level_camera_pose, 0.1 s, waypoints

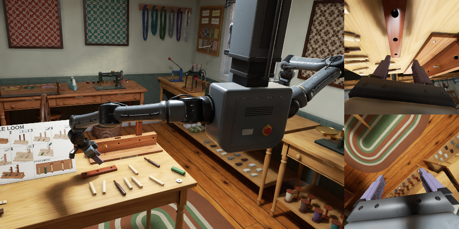R 694 455 1630, -10 99 11, 9 -10 99, 94. L -369 747 1337, 42 81 41, -45 -21 87, 58. Base. Camera 836, 2 33 95, 100 -6 0
R674614657490599511509490599094 L408687584542581541455479587058 B500500500

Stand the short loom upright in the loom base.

L406688582545581536452488587058
